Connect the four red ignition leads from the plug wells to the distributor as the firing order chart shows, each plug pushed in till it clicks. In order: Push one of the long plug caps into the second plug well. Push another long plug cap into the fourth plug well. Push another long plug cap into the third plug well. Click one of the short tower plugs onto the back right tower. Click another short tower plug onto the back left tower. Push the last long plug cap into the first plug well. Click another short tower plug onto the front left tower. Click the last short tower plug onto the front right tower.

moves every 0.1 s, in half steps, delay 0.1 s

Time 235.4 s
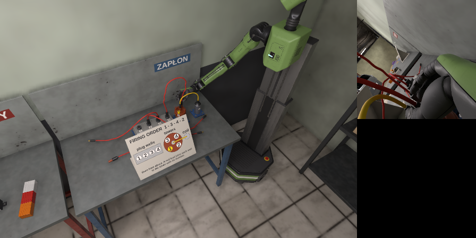C548 R507792557475510404403503525024t515527624i523566625m506566625r490540566e601751618

hold
hold
Rt500504500i500496500m500496500
Ri500495500m500495500
Rt500504500m500495500
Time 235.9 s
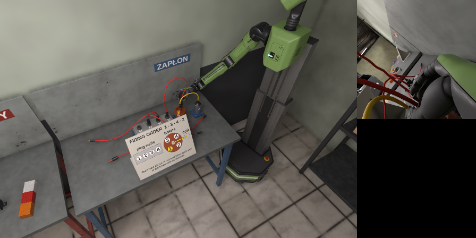C548 R508791557475510404403503525023t515528624i523566625m506566625r490540566e601751619

Rt500504500i500495500m500495500
Ri500495500m500495500
Rt500503500i500495500m500495500
Rt500504500i500495500m500495500
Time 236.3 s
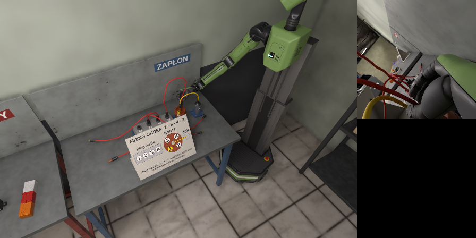C548 R508791557475510404403503525010t515533624i524558625m506558625r490540566e601751619

Ri500495500m500495500
Rt500504500i500495500m500499500
Rt500506500i500494500
Ri500494499
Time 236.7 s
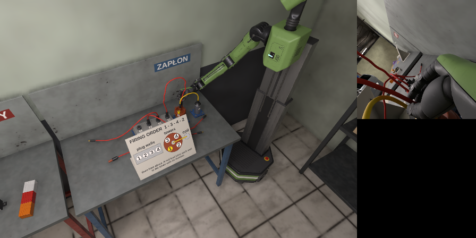C548 R507791557475510404403503525006t515534625i524554626m507556626r490540566e601751619

R500500500500500500500t499508499i500493498
Rt500511497i498494498m499493498r500500499
Rt500517494i497492497m499491496r500500497
Rt499515495m499492497
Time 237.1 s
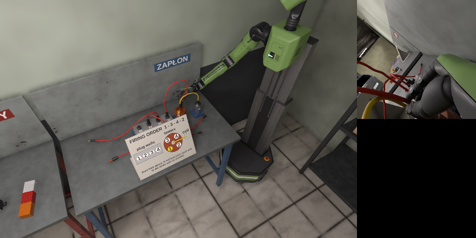C548 R507791557475510404403503525004t516534626i525552626m506556626r490540566e601751619

Rr500500497
Rr500500497
Rt500516495m500492497
Ri498492497r500500497
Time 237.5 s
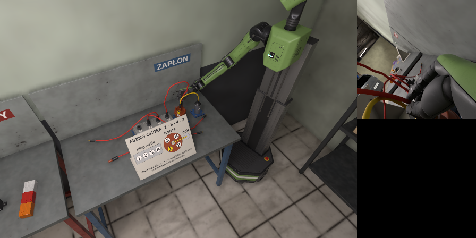C548 R507791557475510404403503525004t516534626i524552626m506555626r490540562e601751619

Rt500517495r500500497
Ri498491497
Rt500518494m499492496r500501497
Ri497491497
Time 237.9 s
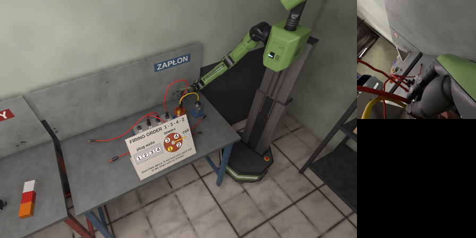C548 R507791557475510404403503525004t516534626i525552626m507555626r490540559e601751619

R501498497t500519494m499491496
Rt500520494i497492497r500501499
Ri497491497
Rt500521493r500501499
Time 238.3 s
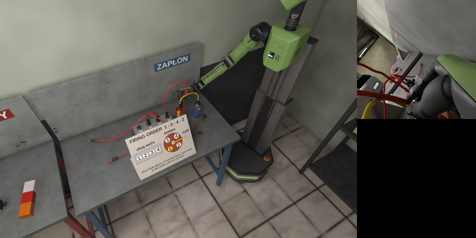C548 R507791557475510404403503525004t516534626i524551626m506554626r490542556e601751619

Rr499501499
Rt501522493
Rt501524492i497490496m499490495r500501500
R501502497t502533486i496486494m499486492r500500501
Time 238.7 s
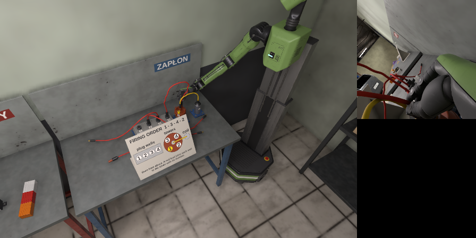C548 R507791557475510404403503525004t516533626i524550626m506554626r489543555e601751619

R500504496t503538483i495483493m499483491
R503506496t504540481i494483492m498482490
R504506498500500500500t504544478i492481491m497480489
R504510498t505546476i493480490m498479488r500500499
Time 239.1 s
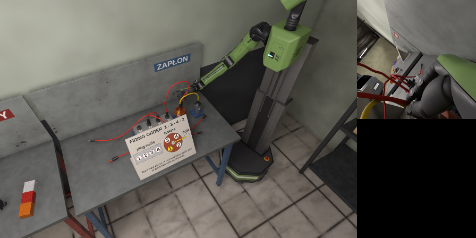C548 R507791557475509404403503525003t516534626i524550625m506554626r490543556e601751618

R500510500
R500510500
R501512497501502497500t504546476m497478487
R501514497
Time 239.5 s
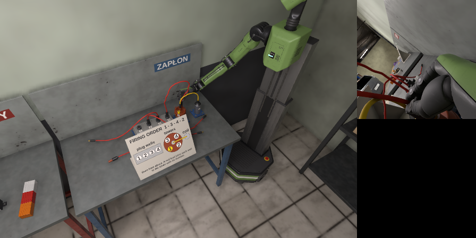C548 R507792557475509404403502525003t517534626i525550626m508554626r490543555e601752617

R504514498i491478489
R504516500
R504518503
R503520501
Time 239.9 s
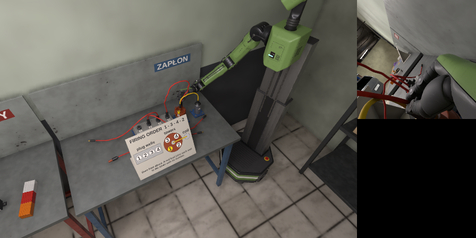C548 R507792557475508404403502526003t517535626i525551626m507554626r490543555e600752617

R502520499503502496500
R502522499
R506524499
R507526501
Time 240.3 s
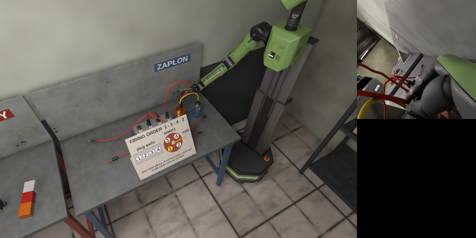C548 R507792556474508404403502526003t517535626i525551626m507554626r490543555e600752616

R506526504
R504528505
R502530504
R503532501504504494500
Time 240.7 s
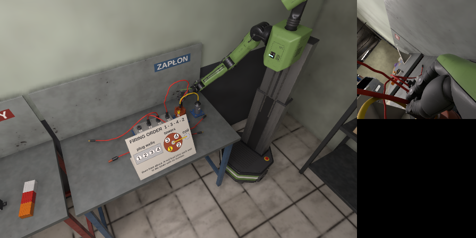C548 R507792556474508404403501526003t517535626i525551626m507554627r490543555e600752615

R504532500
R508534503
R507536506
R504538505
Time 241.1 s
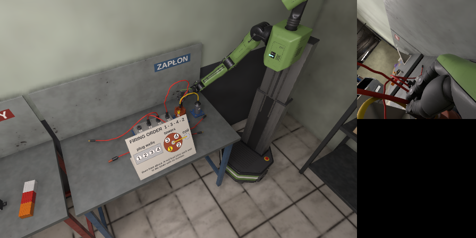C548 R507792556474507404404502526003t517535626i525551626m507554627r490543555e600752615

hold
R504540503
R505542502
R508542503
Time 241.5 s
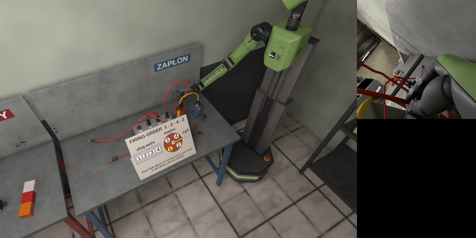C548 R507793556474507404404501527003t517535626i525551626m507554627r490543555e599752613

R509544505
R507546506507504492500
R492506497502500499500
hold
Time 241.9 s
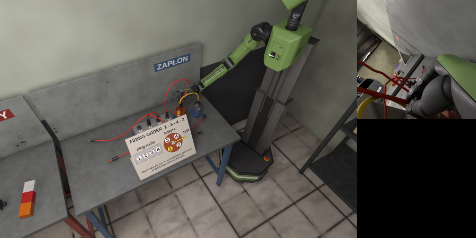C548 R507793556474506404404501527003t517535626i525551626m507555627r490543555e599752613

hold
hold
R503510496501502497500
R501510497
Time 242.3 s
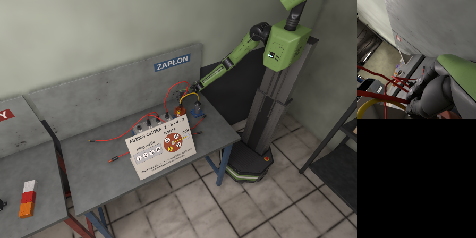C548 R506792556474506404403500526002t516534626i525551626m506553626r490543555e599752614

hold
hold
R502506499502500499500t504544477i492480490m498480488r500500501
R504502500t502532486i495487494m499486492r500499504
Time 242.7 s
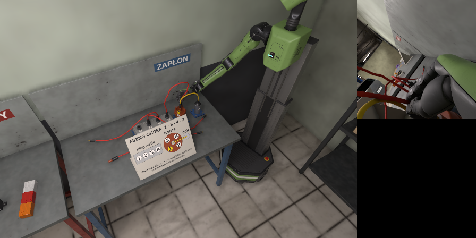C548 R506792556474506404403501526002t516534626i525551626m506553626r490543555e599752614

Rt499508496i499505500m500503498r501498508
R502504499500500500500t498493498i498515500m499513499r500499507
Rt498491498i499515499m498514499r500499506
Rt498489499i498515498m499512500r500499504
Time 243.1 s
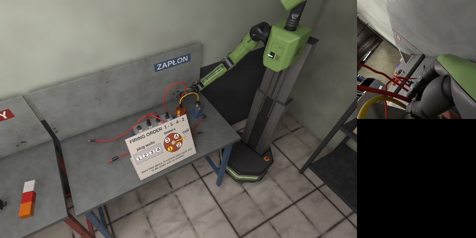C548 R506792556475506403403501525006t517536625i525556626m507557625r490541562e599752615

Rt499494500i499505499m500504500
R500500500t500499500i499500500m500500501
R500504500t500501501
R503508501
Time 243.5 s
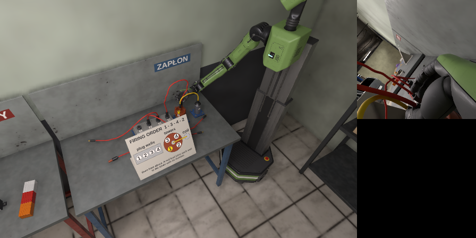C548 R506793556475506403403501525027t515526624i523568625m506568625r490540566e599752614

R504514500502502499500
R505516502503502496500t500501500i501499500
R505516502
R505514502
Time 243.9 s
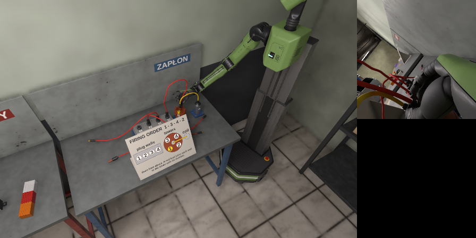C548 R507795556474508404404502527025t515527625i524567625m506567626r490540566e600753613

R504512500
R504510498502500499500
R502506499
hold
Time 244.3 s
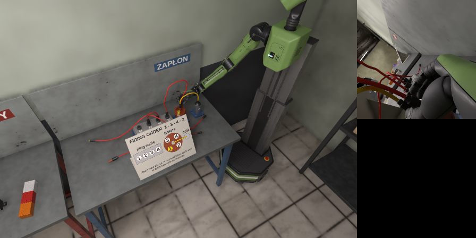C548 R508798556473508404404502527024t515527624i524566625m506567626r490540566e600753612

Rt500504500i500496500m500495499
Rt500505500i500495500m500494499
R500500500500500500500t500505500m500494500
Rt500505500i500495500m500495500
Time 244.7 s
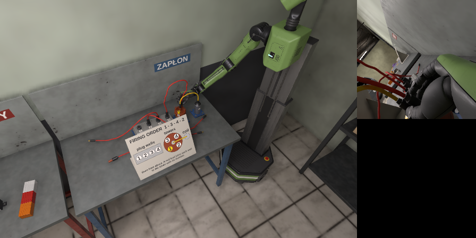C548 R508798556473508404404502527016t515531625i524562625m506562625r490540566e600753612

Rt500505500i500495500m500495500
Rt500500499i500495500m500500499
Rt500502499i499498500m500498499
Rt501509497i499497499m499495498r500500499
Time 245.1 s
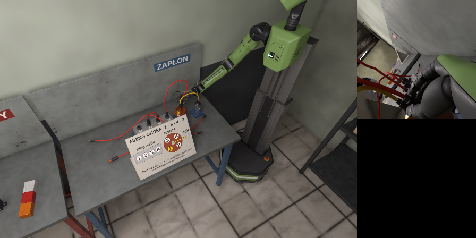C548 R508798557473508404404502527013t515531625i524558626m507561625r490540566e600753612

Rt502517495i498495497m499492497r500500497
Rt502521493i498492497m499490496
Rr500500497
R500500500r500500497
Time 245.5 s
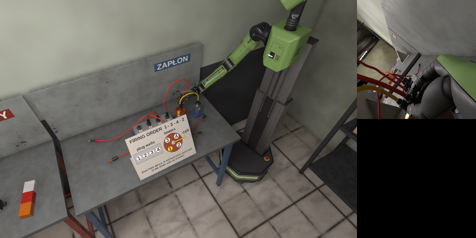C548 R508798556473508404404502527010t515534624i523558625m506560625r490540563e600753612

Rt502518494i499491497
Rr500500497
hold
Rr500501497
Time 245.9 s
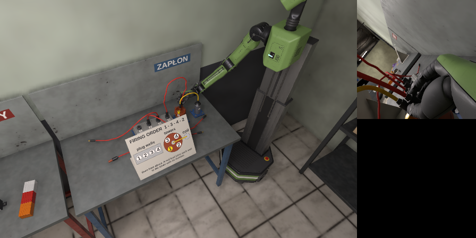C548 R508798556473508404404502527009t515534624i524558625m506560625r490540560e600753612

hold
hold
Rr500501498
hold
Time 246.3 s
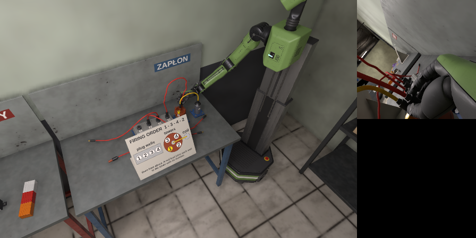C548 R508798556473508404404502527009t515534624i524558625m506560625r490542557e600753612

hold
Rt501518494r500501499
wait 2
R498502501t503528488i497487494m499485493r500500501
R498504501t504536482i497482492m499481490
R500506500t504537481i497482492
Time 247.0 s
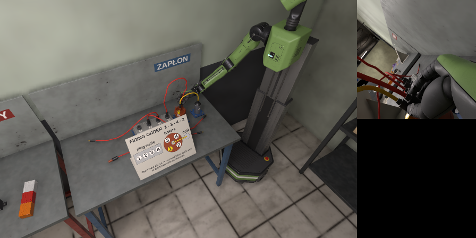C548 R508798557473508404404502527009t515534624i524558625m506559625r490543556e600753612

R502508499r500501499
R503508501
R500510504501502497500
R498510505
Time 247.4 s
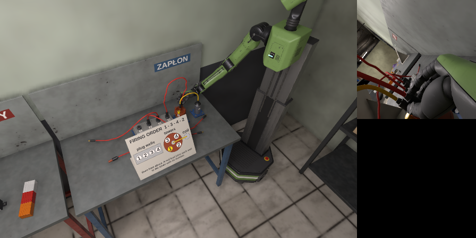C548 R508798556473508404404502527008t516535624i526557625m506559625r490543556e599753611

R497510504
R498512501
R499512498
R502512499
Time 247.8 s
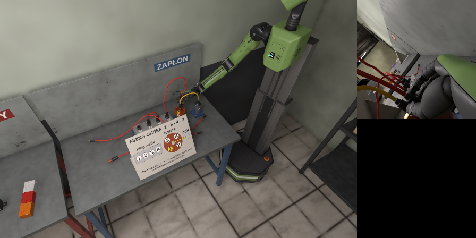C548 R507799556472508404404502528008t517535624i526557625m506559625r490544555e599753610

R503512501
R504514505
R503514505
R501516506
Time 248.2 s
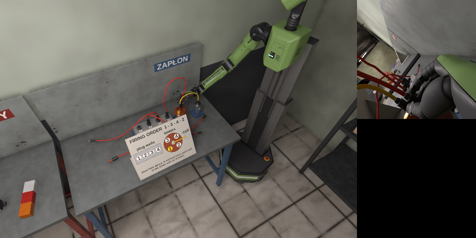C548 R508799556472508404404502528008t517535624i526557625m506559625r490544555e599753610

R498516505503502496500
R499518503t501536481i494482491
R500518500
R502518499
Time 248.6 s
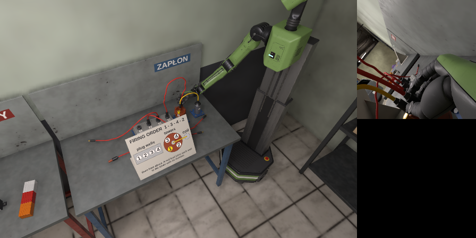C548 R507799556472508404404502529008t518535624i525558625m506558625r490544555e598753609

R505520502
R506518504t500535482i495480491
R505516506
R503518507
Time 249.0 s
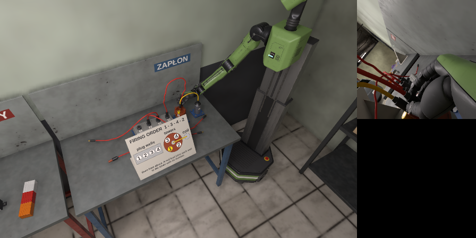C548 R507800556472508404404502529008t517536624i521558625m506559625r490544555e598753609

R501520506501502497500
R500520504t499534483
R501522502502502495500
hold
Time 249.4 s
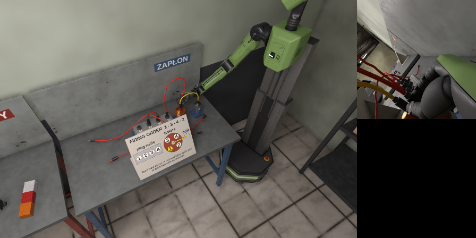C548 R507800556471507405404501529007t517536624i518558625m505559625r490544555e597753607

R504524503t503536481i502481492
R506524504
R505524506
R503524507
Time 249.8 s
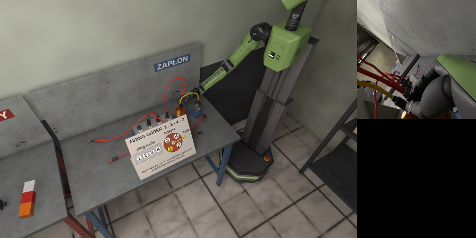C548 R507801556471507405404501529007t520536624i522559625m506559625r490544555e598753607

R502522508
R499524507504504494500
R500524504
R501524502
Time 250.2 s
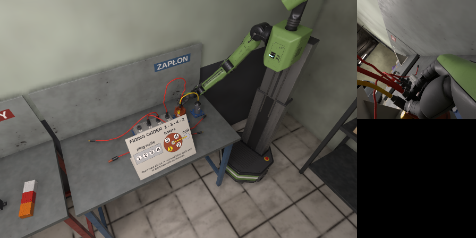C548 R507802556470507405405501530007t521536624i523558625m506559625r490544555e597753606

R504526503
hold
hold
R504520503503500496500t498527487i498486494m499486493
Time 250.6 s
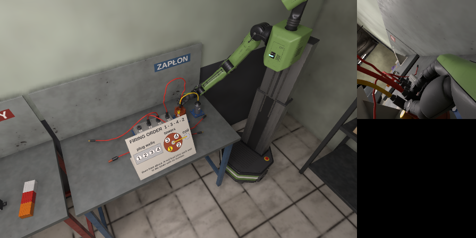C548 R507802556470507405405501530007t522537623i523558625m506559625r490544555e597753606

R504514503t499510497i499495498m500495498
R504510503501500497500t500499500i500501500m500501500
R504506503499500498500
R503504501t500498500i500501500m500501500
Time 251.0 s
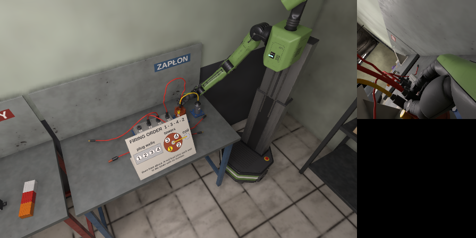C548 R507802556471507405404501529010t523535624i523560625m506561626r490544555e597753606

Rt499498500i500502500m500501499
Rt498491500i500508500m500507499r500499502
Rt495490500m500508499r500499505
Rt495493500m500507499r500499505
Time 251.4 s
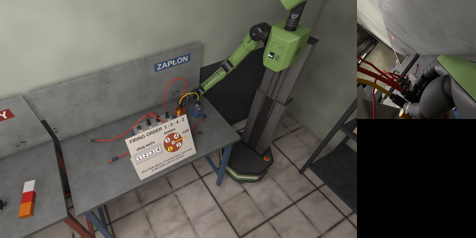C548 R508802556471507405404502529020t521530624i523565625m506565625r490543556e598753607

Rt495497501i501502500m500502500r500499505
Rr500499505
R501498502m500498501r500499504
R504496514500498500500r500499504
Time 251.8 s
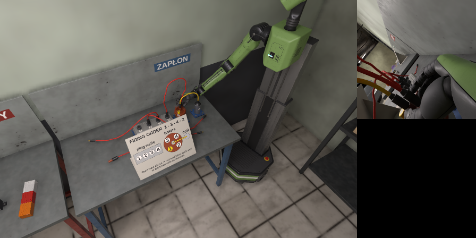C548 R508802556471507405404502529029t516525625i524569625m506570625r490542562e598753607

R506492531r500499502
R507484548503496496500
R509476557508494494500
R505474544516498488500
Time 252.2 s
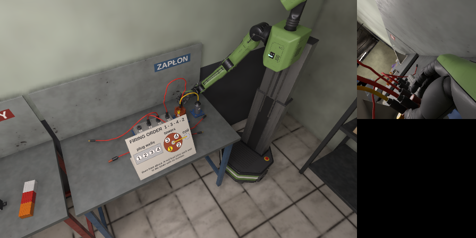C548 R509800564474510404404503527028t516525625i524569625m506568626r490540566e601751618

R500476524521502483500
R502478508525504484500
R504480503525506484500
R507480501525510484500
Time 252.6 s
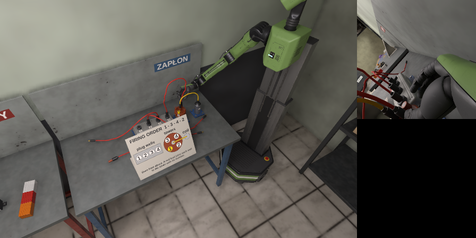C548 R509796569474526407405509529028t516525625i524569625m506568626r490540566e604747630

R507480501525512484500
R508480503526514485500
R508478503525514488500
R510474502525516488500
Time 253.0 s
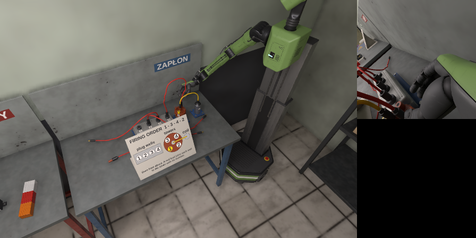C548 R511792570471547416409514539028t516525625i524569625m506568626r490540566e604742638

R511472504525518488500
R511470508526518490500
R511466508524518491500
R513462509524518491500
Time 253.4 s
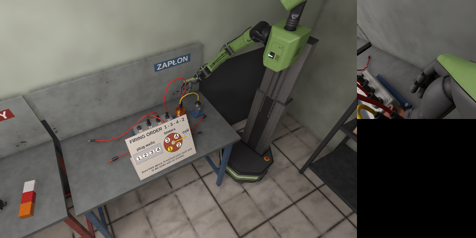C548 R513786572465566433417512555028t516525625i524569625m506568626r490540566e602739641

R517458508525518493500
R523452507525516493500
R529444504525514493500
R539434495525506493500
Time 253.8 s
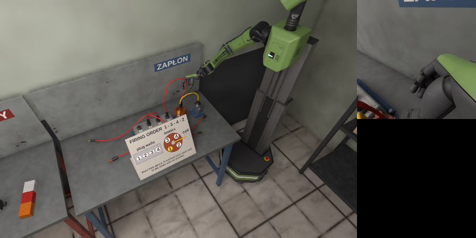C548 R517776574463579452426506567028t516525625i524569625m506568626r490540566e599738639

R550424485524498495500
R551424476522490496500
R543430469518486496500
R528444469514486496500
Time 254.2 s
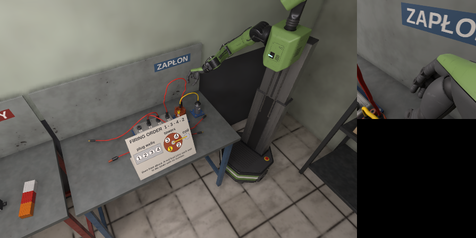C548 R526762572466587464425498566028t516525625i524569625m506568626r490540566e597739636

R517456474512488497500
R508476485
hold
hold
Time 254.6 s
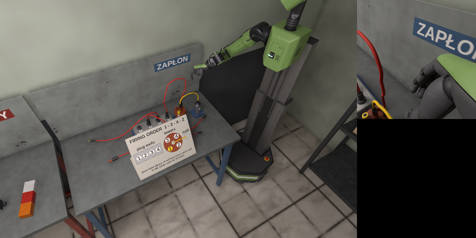C548 R531753567470590469420494559028t516525625i524569625m506568626r490540566e594743629

hold
R500500500
hold
B500500503
B499500510
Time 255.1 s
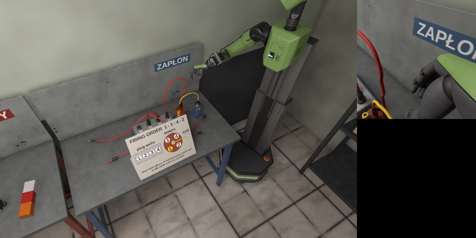C548 R531753567470590469420494559028t516525625i524569625m506568626r490540566e594743628

B499500518
B499500524
B498500530
B498500537
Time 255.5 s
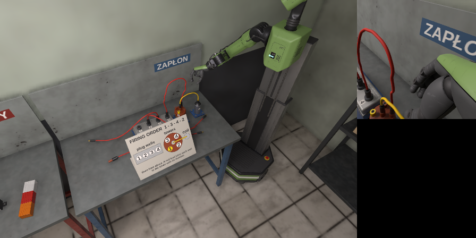C548 R532753559472590467416494554028t516525625i524569625m506568626r490540566e590743623

R501500497 B497500544
R501500497500498500500 B497500549
B497500555
B497500560
